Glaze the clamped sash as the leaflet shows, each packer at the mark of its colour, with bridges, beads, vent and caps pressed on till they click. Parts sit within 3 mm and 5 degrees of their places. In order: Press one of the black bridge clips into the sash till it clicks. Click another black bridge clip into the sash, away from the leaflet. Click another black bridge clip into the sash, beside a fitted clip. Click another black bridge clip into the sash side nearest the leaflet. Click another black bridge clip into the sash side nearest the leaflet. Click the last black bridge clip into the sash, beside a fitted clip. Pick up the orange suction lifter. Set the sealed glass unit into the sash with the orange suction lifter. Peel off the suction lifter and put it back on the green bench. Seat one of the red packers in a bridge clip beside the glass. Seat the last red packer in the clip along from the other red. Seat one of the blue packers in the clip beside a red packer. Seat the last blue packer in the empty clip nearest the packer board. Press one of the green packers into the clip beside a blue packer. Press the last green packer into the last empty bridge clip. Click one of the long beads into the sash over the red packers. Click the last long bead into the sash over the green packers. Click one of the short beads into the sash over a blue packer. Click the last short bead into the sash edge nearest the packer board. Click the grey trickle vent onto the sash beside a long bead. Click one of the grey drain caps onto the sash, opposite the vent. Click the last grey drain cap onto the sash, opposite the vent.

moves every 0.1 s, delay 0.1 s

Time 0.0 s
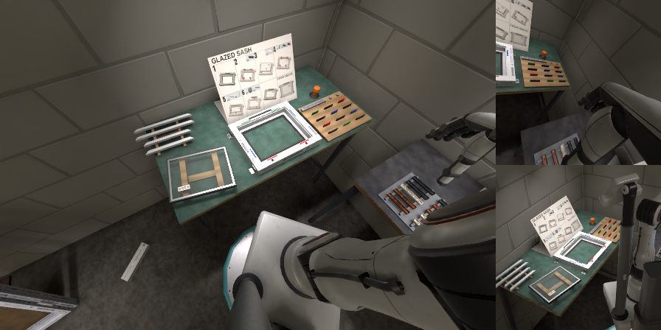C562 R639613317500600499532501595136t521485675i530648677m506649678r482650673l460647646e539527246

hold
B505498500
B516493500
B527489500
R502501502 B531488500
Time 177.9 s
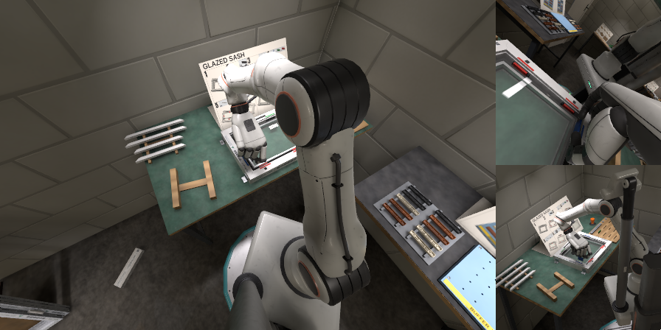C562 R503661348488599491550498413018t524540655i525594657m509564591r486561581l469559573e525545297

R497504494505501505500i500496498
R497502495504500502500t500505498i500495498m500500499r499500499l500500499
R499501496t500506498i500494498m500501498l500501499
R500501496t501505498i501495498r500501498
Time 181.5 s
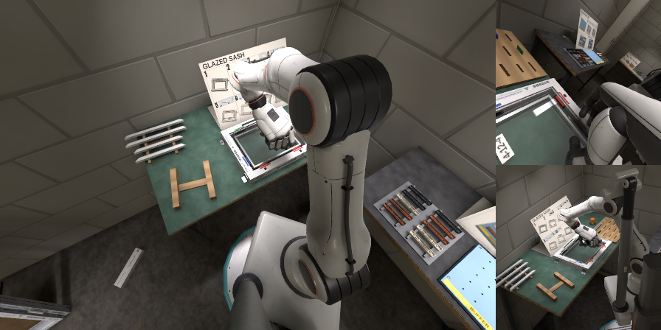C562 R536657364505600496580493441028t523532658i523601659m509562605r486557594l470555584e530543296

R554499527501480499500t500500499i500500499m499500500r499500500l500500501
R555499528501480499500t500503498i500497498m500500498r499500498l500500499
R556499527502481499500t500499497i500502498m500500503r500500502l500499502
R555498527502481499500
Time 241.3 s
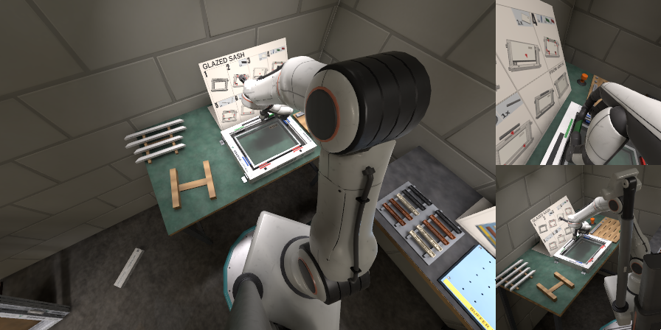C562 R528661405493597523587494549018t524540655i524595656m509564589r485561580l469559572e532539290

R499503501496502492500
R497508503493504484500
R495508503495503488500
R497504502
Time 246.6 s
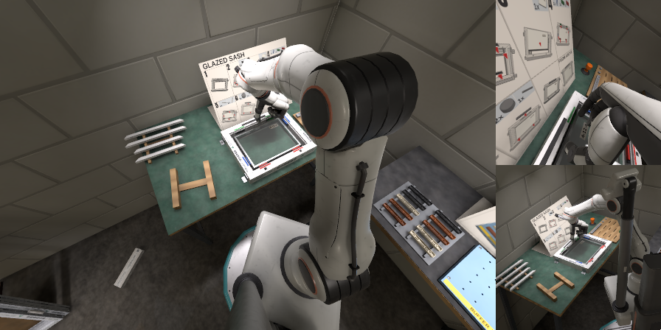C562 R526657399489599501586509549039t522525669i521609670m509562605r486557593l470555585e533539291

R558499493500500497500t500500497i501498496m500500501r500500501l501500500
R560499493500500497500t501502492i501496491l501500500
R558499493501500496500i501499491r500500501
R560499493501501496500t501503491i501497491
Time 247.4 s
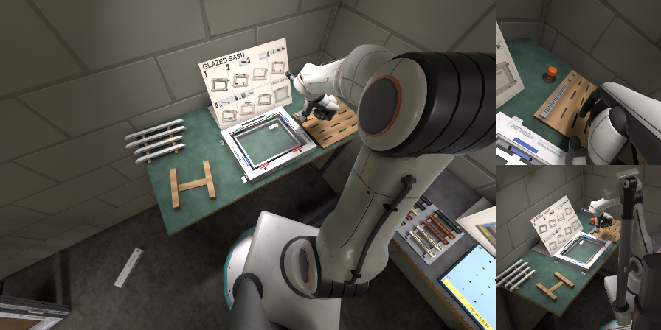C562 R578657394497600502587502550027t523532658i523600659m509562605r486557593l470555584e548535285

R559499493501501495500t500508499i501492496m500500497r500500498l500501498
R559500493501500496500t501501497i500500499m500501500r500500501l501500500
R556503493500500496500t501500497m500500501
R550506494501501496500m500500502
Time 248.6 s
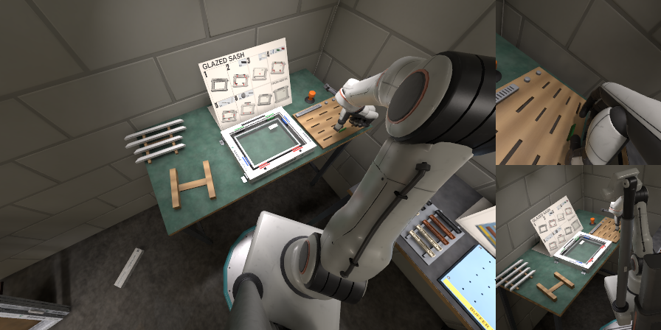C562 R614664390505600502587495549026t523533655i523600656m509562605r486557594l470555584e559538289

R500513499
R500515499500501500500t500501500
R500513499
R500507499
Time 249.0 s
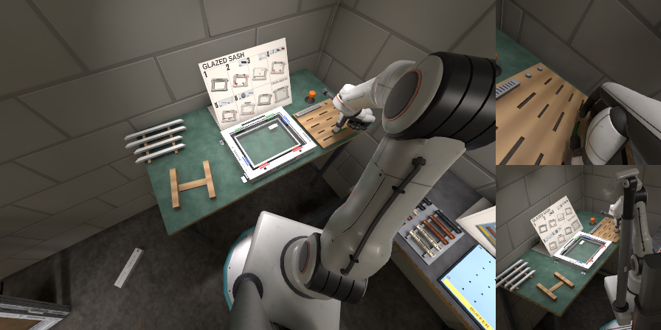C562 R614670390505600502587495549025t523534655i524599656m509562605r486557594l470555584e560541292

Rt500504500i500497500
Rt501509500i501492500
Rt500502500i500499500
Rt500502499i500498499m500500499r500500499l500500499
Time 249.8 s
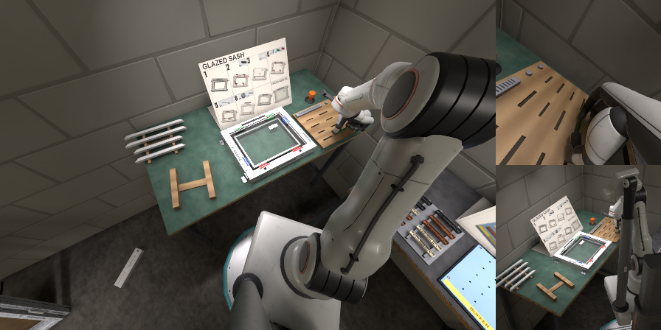C562 R614670390505600502587495549017t524540654i524595656m509562600r486557590l470556580e560541292

Rm500500496r500500496
Rm500500496r500501496l500501497
R500500499m500500496r500501496l500501497
Rm500500496r500501496l500501497
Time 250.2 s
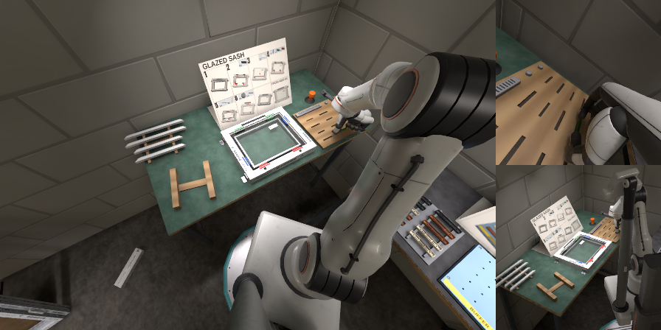C562 R614670390505600502587495549017t524540655i524595656m509562595r486558585l470558576e560541292

Rm500500496r499501496l500501497
Rm500501496l500501497
R500499499r499502498l500501498
R500494499
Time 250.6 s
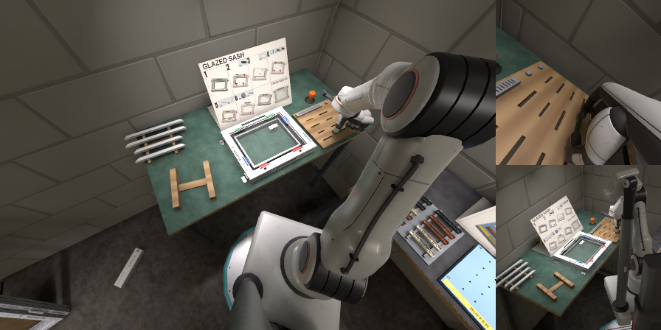C562 R614670390505600502587495549017t524540655i524595656m509563590r486559581l469559573e560541292

R500486499m500501499r500502499
R500473499
R496466499
R480469498501500501500
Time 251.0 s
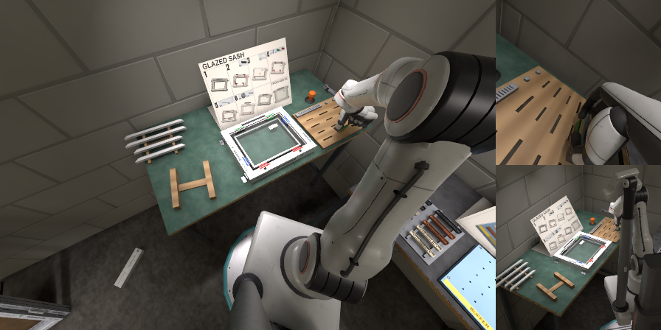C562 R613660390505600502587494549018t524540655i524595656m509564589r486560580l469559572e558537287

R462479496502500501500
R448489496502500501500
R441497496502500502500
R438501495503500503500
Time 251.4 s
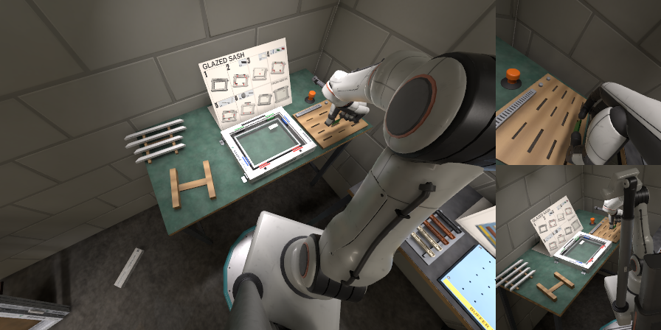C562 R592654389504600506587494548018t524540655i524595656m509564589r486560580l469559572e550533280

R438501495503499503500
R437500495502499503500
R438501495502499503500
R438501495503499503500
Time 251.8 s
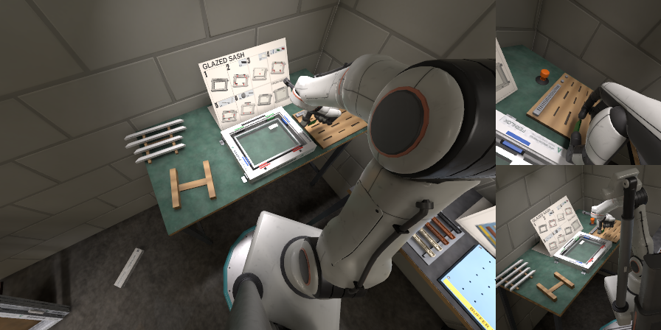C562 R565654388502599511587493548018t524540655i524595656m509564589r486560580l469559572e544532276

R437501495503499504500
R438500495502499504500
R437500495502499503500
R437501495502499503500
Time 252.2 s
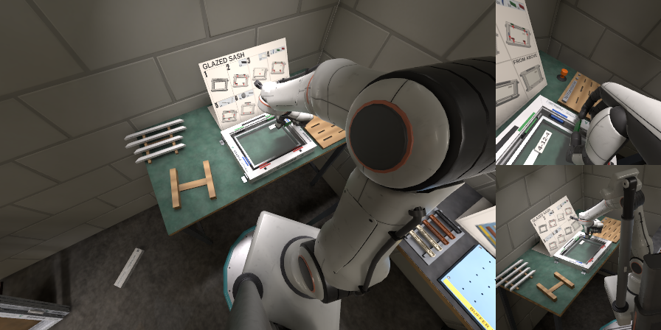C562 R538654387499599516587493548018t524540655i524594656m509564589r486560580l469559572e537532275

R438501495502499503500
R438500496502499504500
R439501496502499504500
R441503495503499503500
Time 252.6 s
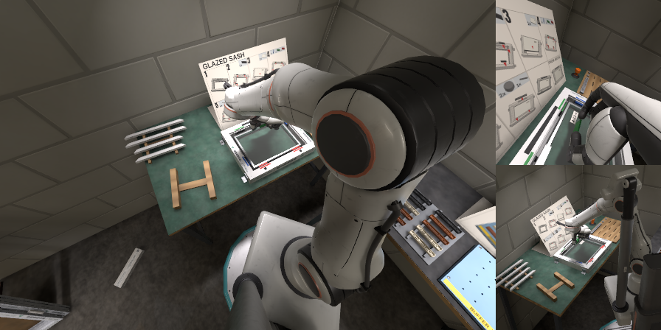C562 R510655385496598520587494549018t524540655i524594656m509564589r486560580l469559572e529534278

R447506496503499503500
R460511497
R476515498
R489510499
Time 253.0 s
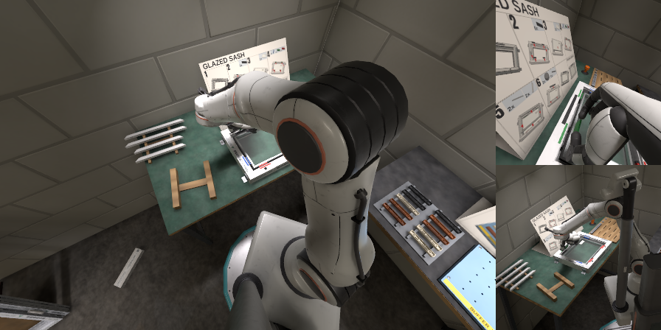C562 R493659384494597523587494549018t524540655i524594656m509564589r486560580l469559572e520538282

hold
hold
R501500499
R501501499501500500500
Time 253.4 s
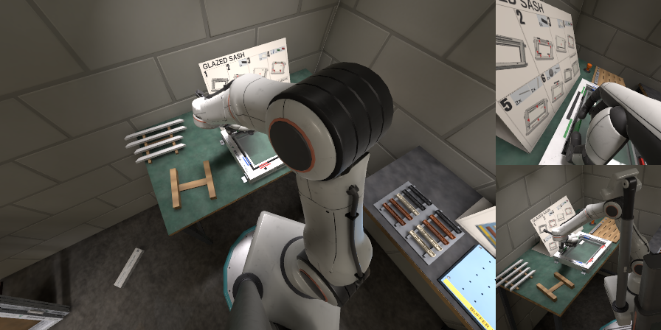C562 R492660384493597523587495549018t524540655i524594656m509564589r486560580l469559572e520538282

R499504501501501494500
R498506502502502488500
R497506502502502491500
R497503501
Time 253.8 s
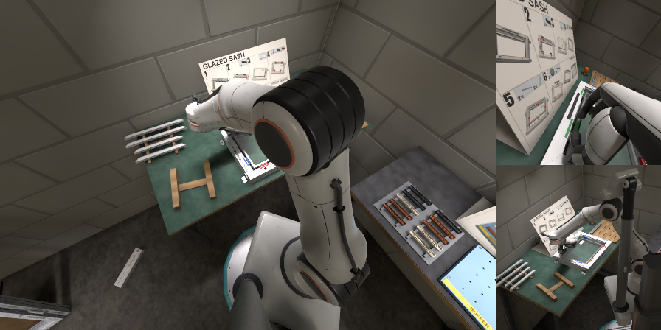C562 R491662385505597525587484547018t524540655i524594656m509564589r486560580l469559572e515542286

R499501500500500501500
R499500500
hold
hold
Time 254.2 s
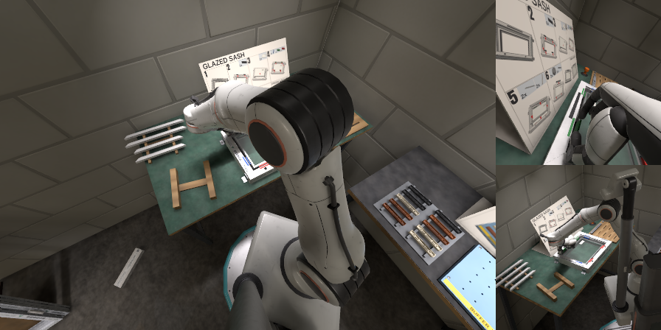C562 R491663385504597525587484547018t524540655i524594656m509564589r486560580l469559572e514542286

hold
R502500499501499504500
R504502499501498507500
R504502500500499507500
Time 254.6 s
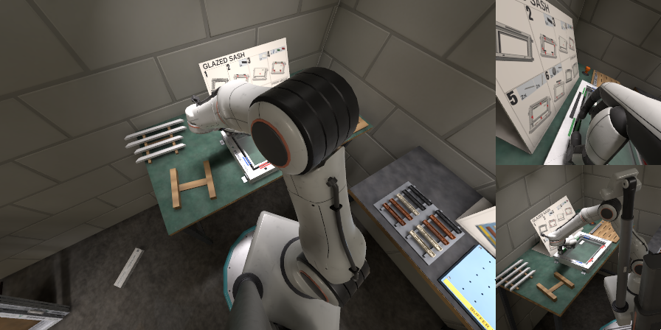C562 R491664385499597526587489548018t524540655i524594656m509564589r486560580l469559572e516541285

R502501500498499505500
R501502501494499501500
R500502502491500498500
R499502503490500496500
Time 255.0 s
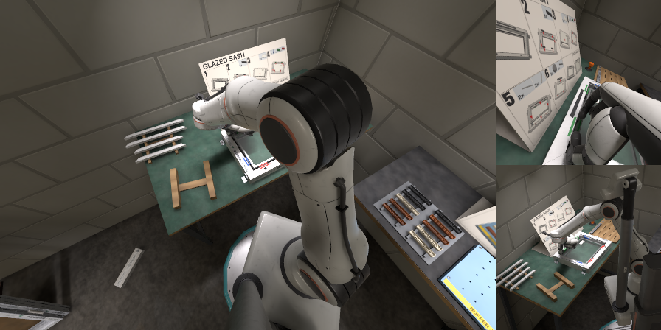C562 R491665386496598518587495549018t524540655i524594656m509564589r486560580l469559572e517541287

R499502502490500495500t500505498i501495498
R500501500494500497500t500502499i500498499
R500500500498500499500t500499500i500501500
R501500499t500498500
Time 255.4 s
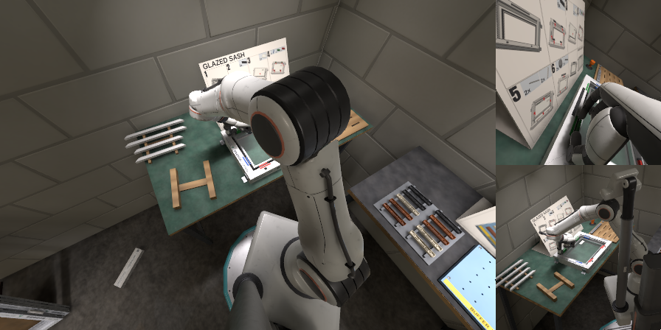C562 R491666386501600508587495550018t524540654i524595656m509564589r486560580l469559572e515544290

Rt500497500i500502500
Rt500496500i500504500m500499504r500499502l500499502
Rm500499505l501498503
Rm500499508r500496505l500499504
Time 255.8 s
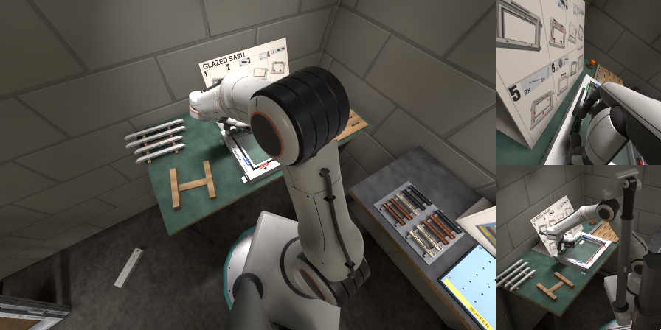C562 R491666386501600508587495550023t524536654i524598656m509563592r486559582l469558574e515544290

Rt500499500m500500509r500498508l501499504
Rt500499500m500500508r500500506l501497505
R500497499t500498500i499501500m500499507r500500504l502497505
R501489500t498494506i498506506r500500503l501498504
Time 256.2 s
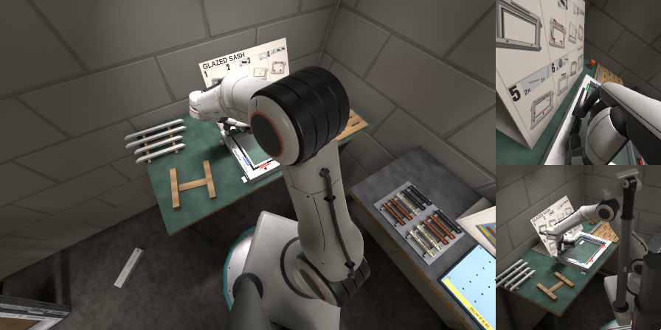C562 R491666386501600508587495550025t524534654i524599656m509562603r486558589l470555580e515544290

R501481500t496495506m500500503r500500503
R501485499r500500503l500500502
Rr500500503l500501502
Rt500499501
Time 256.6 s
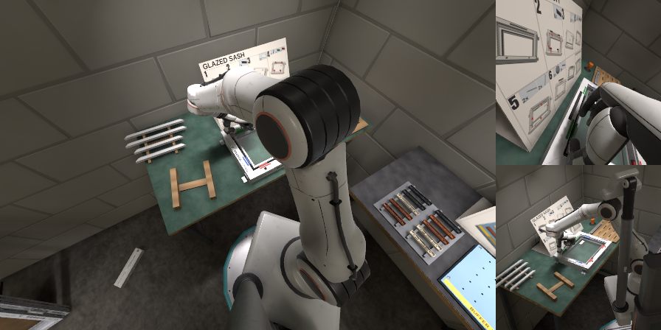C562 R491660386500600509587495550033t520529661i522605662m509562605r486557593l470555583e516543288

Rl500501501
R504497501t501497504i499502504l500500501
R519490507501500497500t501495510i500502510
R533484513503501495500t501495510
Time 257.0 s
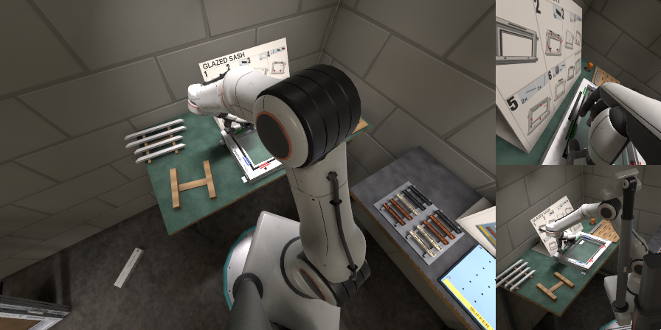C562 R495659388502600509587493550038t521526666i521607667m509562605r486557594l470555585e518542288

R526491510t500494507i500503506
R509503503501500499500t500498502
R500509500
R500510499t500501500
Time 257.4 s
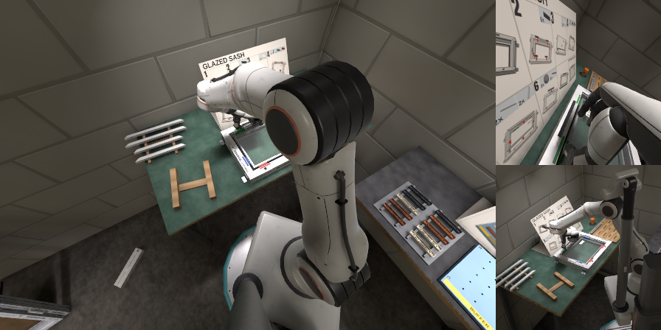C562 R501659390505599511587490549043t521522672i521610673m509562605r486557594l469555585e519542289

R500508499t500501500
R501506499t500502500
R501505499t498502499
R501504499
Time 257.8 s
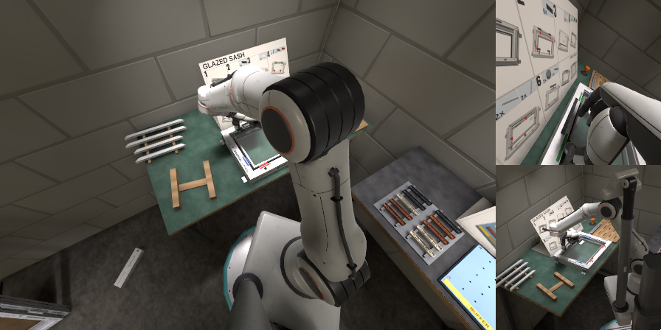C562 R501662390505599511587490549041t521524672i521610673m509562605r486557594l469555585e518543290

hold
Rt499501500
Rt500502499
Rt501502499
R501499499t502501502i500502503
R501492498t505500503
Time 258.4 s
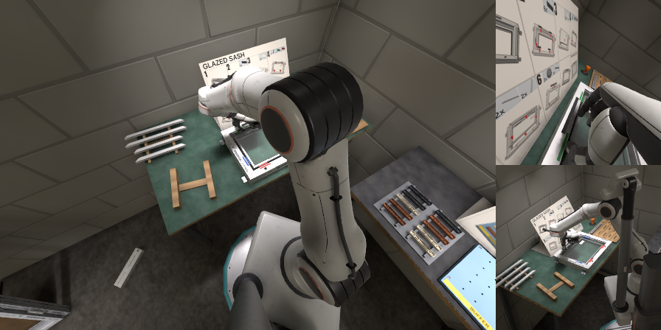C562 R501663390505599511587490549039t520526671i521610673m509562605r486557594l469555585e518543290

R501485498t503502503i500502504
R501481498t499491504i500506502
R501482498t498486503i500509501
R501489499t499487502i500507500
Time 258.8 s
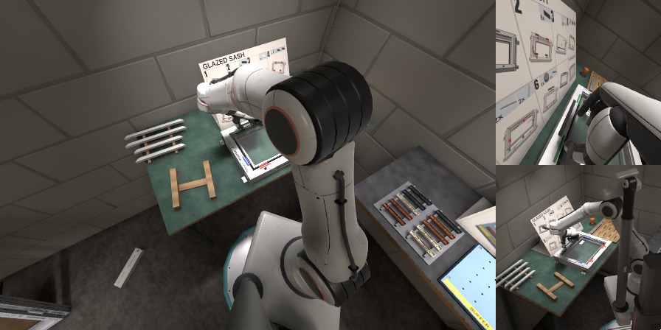C562 R501656390505599511587490549046t522522676i521616678m509562605r486557594l469555585e520541287

hold
Rt500497500
R500499499
hold
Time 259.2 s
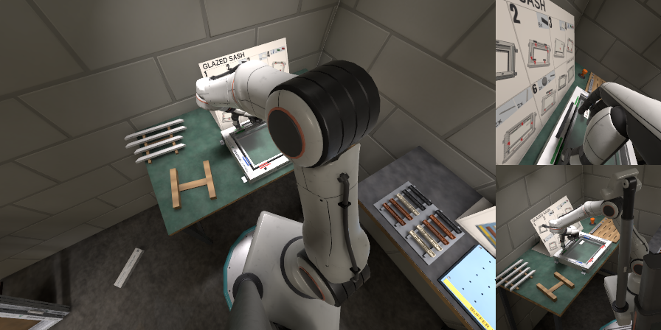C562 R501655390505599511587490549058t522512677i521621678m509562605r486557594l469555585e520541287

hold
Rt500497500i502505501m500500507
Rt500488501i505514502m498505532
Rt500480500i508522500m498536561
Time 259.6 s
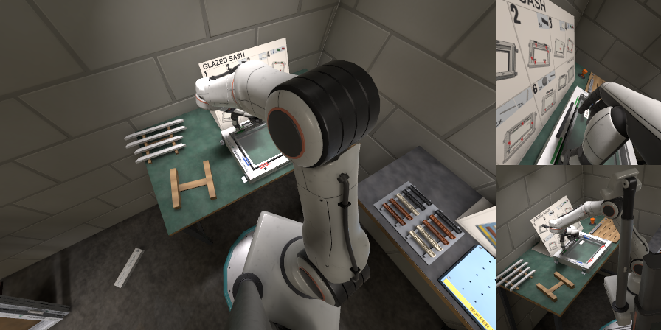C562 R501655390505599511587490549066t522507677i523628679m508561617r486557594l469555585e520541287

Rt500478498i509520498m500571562
Rt500485498i507512498m502579537
Rm501545510
Rm501522499
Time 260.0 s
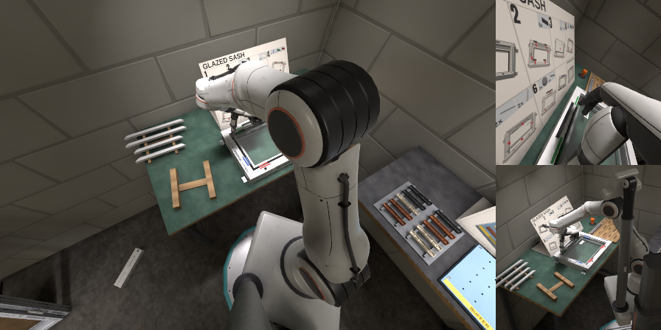C562 R501655390505599511587490549136t521484675i533648677m509642679r486557594l469555585e520541287

hold
hold
R484495495499493501500t500504501i501496500m500495500
R466493490498485502500t500507501i501493500m500492500
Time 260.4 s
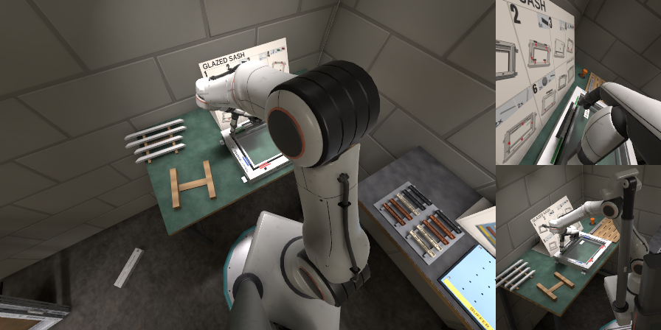C562 R498654389504599510584491553136t521485676i533645678m509648678r486557594l469555585e520540286

R451493487497479502500t500512501i500490500m500488500
R443497485496476503500t500514500m500488500
R439498485495474504500t500512500i500492499m500488500
R440498487495474503500t500512500i500490500m500488500
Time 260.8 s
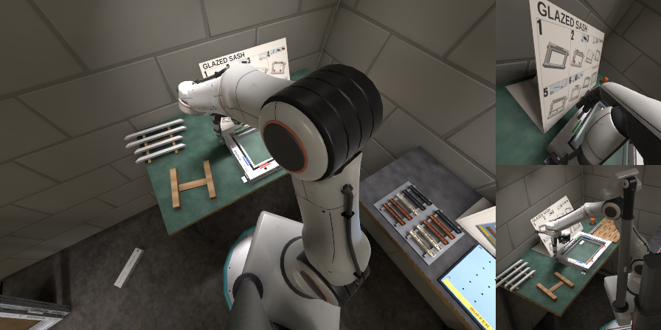C562 R474653384498600505562497579110t522501676i533633678m509632678r486557594l469555585e517539281

R438498489495474503500t500513500i500489500m500488500
R436499490494474503500t500513500i500489500m500488500
R437499492494475503500t500511500i500489500m500488500
R438498494495475502500t500510500i500489500m500488500
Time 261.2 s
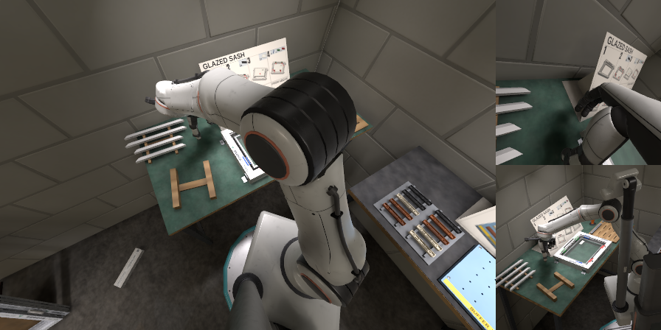C562 R446653379497600495528506596080t522516677i533619678m509617678r486557594l469555585e511542282

R436498496495475502500t500509500i500489500m500488500
R434498497495475501500t500509500i500488500m500488500
R435498499495476501500t500509500i500488500m500488500
R437498499495477501500t500509500i500487500m500488500
